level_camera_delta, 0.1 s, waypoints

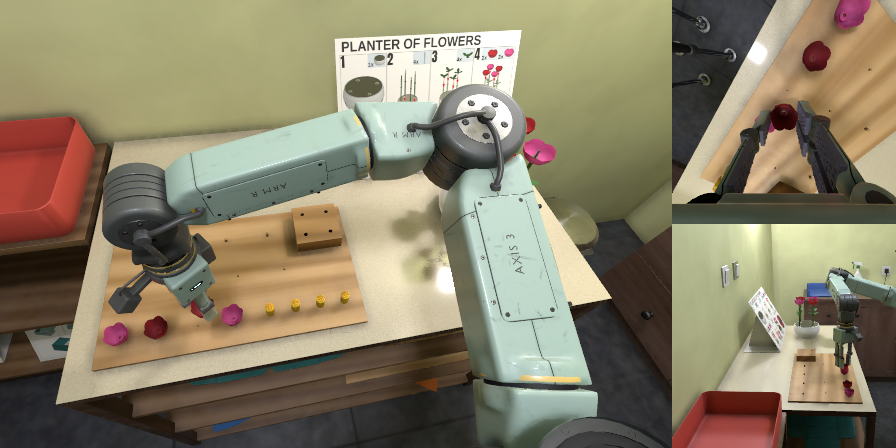R -187 546 233, -1 100 1, -74 -1 68, 33. Base. Camera 629, 5 81 59, 100 -6 0

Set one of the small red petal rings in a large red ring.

R556459534500493499494 B500500500
